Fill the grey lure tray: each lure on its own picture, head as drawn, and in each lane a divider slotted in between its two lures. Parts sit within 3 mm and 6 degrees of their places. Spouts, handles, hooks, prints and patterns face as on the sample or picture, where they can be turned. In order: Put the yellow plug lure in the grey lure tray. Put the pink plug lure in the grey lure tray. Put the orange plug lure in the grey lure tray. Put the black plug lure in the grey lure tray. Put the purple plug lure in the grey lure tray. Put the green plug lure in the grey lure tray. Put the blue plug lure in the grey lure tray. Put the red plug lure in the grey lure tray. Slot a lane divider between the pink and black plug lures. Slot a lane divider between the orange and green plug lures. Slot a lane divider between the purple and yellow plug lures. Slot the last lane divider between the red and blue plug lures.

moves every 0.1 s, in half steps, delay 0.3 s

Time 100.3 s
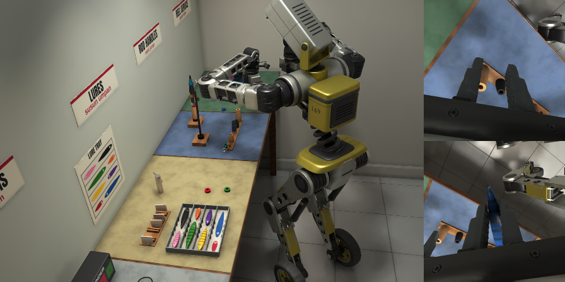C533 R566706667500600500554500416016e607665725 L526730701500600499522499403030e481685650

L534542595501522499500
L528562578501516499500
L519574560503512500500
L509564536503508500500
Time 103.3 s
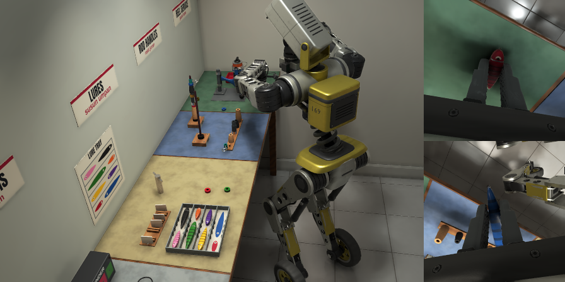C533 R566706667500600500554500416016e607666725 L537760734500600500499500400016e514696667

hold
R491502514500506500500e511484500 L500484500501500501500
R481504529500514500500e524474502 L500466500
R466506555500526500500 L499436499501494501500
R452508577501538501500 L493414496500486500500
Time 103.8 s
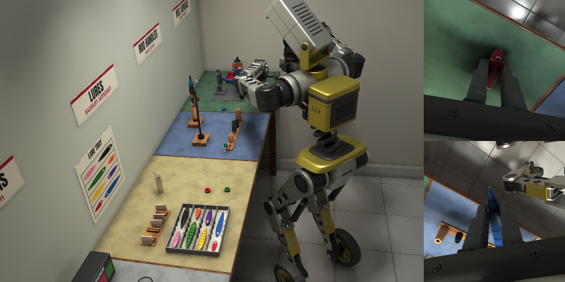C533 R566706667500600500554500416016e608664725 L537760734500600500499500400016e513695666

R443510591500544500500 L485400493499482499500
R442512595500546500500 L479398487497482500500
R449512585501540501500 L466400480499480501500
R471508550503524500500 L459410475500480500500
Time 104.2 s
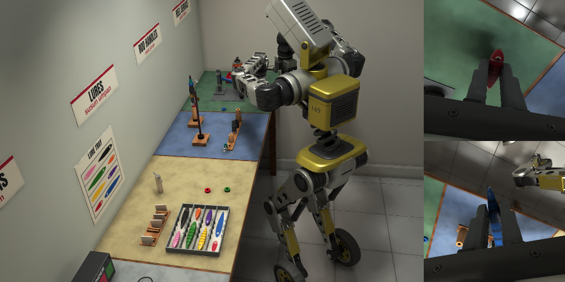C533 R558707680500600500534500406016e613665726 L536745734500600501505501400016e508687666

R488502517 L471446484
hold
L500500500
hold
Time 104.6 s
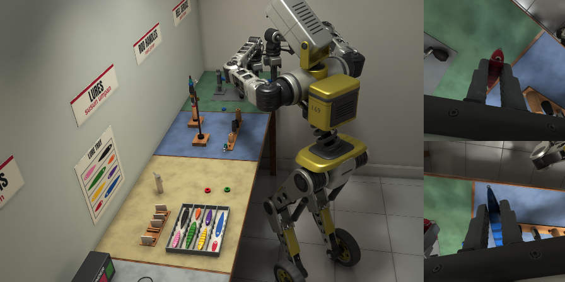C533 R549709694501600500511500401016e613666726 L529724729500600501519501402016e500678663

L499500499500498500500
R501500499499500501500 L489496494500496500500
L475490485500494500500
L452482474500490500500
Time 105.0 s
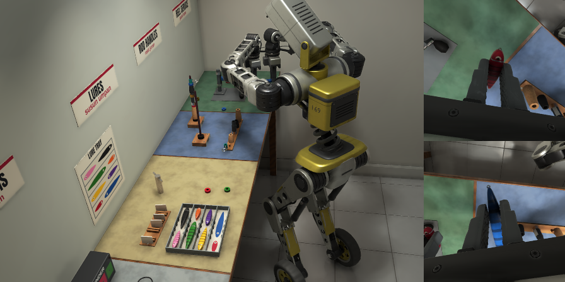C533 R549709694500600500511500401016e612666726 L529724729500600500520500402016e501678663

R497500503 L433474462500486500500
R491500511500506500500 L422470456500482500500e434496455
R483500525500512500500 L419468453499482499500e439500454
R469502549500522500500 L417470452497482500500e443490449
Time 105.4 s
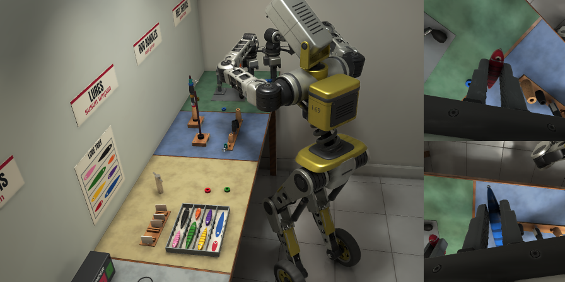C533 R549709694500600500511500401016e613666726 L521721725500600500525500403016e491677658

R458504569500530500500 L417470452499482501500e447474448
R450506581501536501500 L416468453499482501500e452470444
R449508585501538501500 L419468453500480500500e457474447
R449514585501538501500 L420470455500482500500e461470443
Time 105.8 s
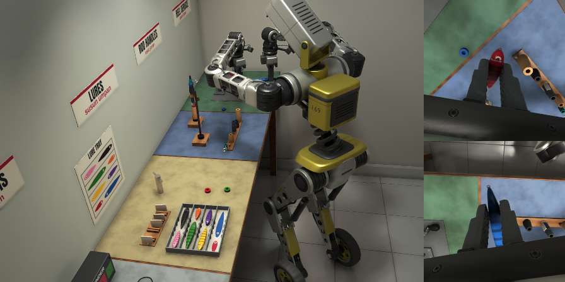C533 R543710704500600499496499400016e611667726 L502714714499600500539500408016e479675647

R449522583503536500500 L426472458500486500500
R453534573501534499500 L444478468500490500500
R462542559500530500500 L465486481
R477538536501518501500 L485494493
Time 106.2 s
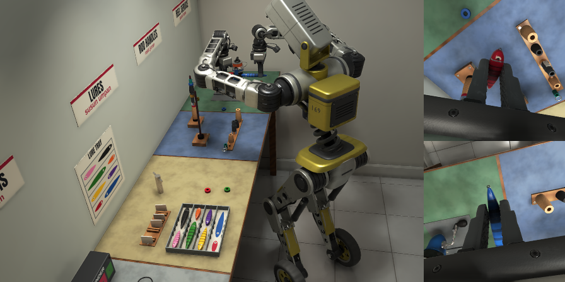C533 R533712720500600500472499404016e604668724 L486708705500600500550500413016e470669635

R490526515501508501500
R497514503
L500500500
hold
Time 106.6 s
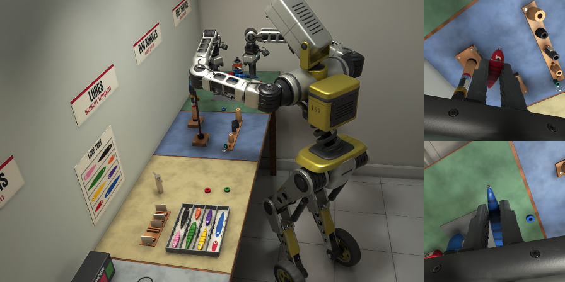C533 R527720730500600500455500411016e598672723 L480706701500600500553500415016e469668632

hold
B497500503
B487500510
B473500520
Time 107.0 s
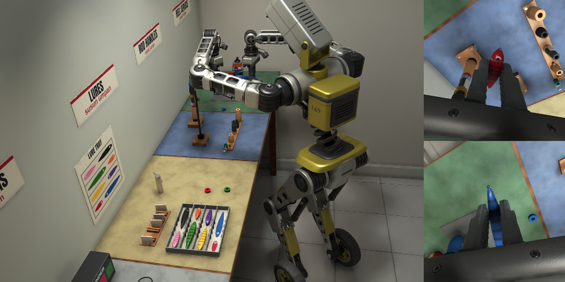C533 R527721730500600500455500411016e598672723 L480706701499600500553500415016e469668632

R500496494 B460499530
L500496494 B449498539
L500498497500498500500 B442497545
L500498497 B439497547
